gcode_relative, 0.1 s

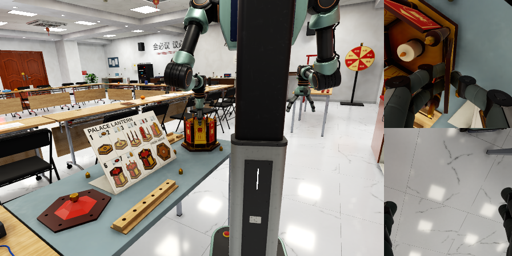R 454 -320 969, 0 0 -100, 0 100 0, 126, tips 0 -75 146, 12 74 147, -12 74 147. L 242 283 934, 9 1 -100, -99 -12 -9, 0, tips 0 9 145, 12 -8 146, -12 -7 147. Base. Camera -953 110 1249, 95 17 -28, 17 -98 -3

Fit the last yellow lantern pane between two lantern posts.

T2 G91 G1 X5.4 Y0.4 Z-0.9 A-0.3 B0.5 C0.0 S0.0
